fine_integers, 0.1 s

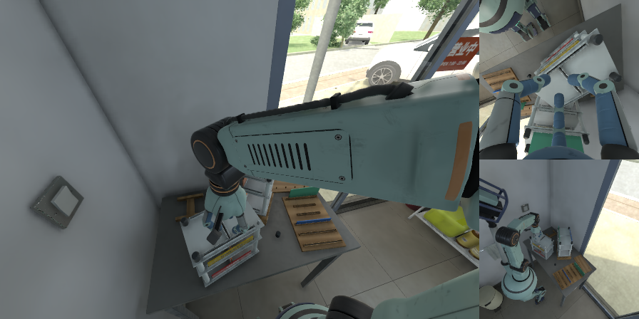R 263 146 344, -1 1 -100, 84 54 -1, 33, tips 0 -24 147, 21 12 146, -21 12 146. Base. Camera 52 183 747, 72 -24 -65, -31 -95 0
26313,14552,34440,-15056,-27403,-3,3253,0,-2418,14667,2106,1219,14621,-2106,1209,14618,0,0,0

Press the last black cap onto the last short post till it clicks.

27500,9197,33440,-15701,-27155,102,3259,0,-2412,14668,2196,1169,14543,-2100,1195,14623,-3,4,0
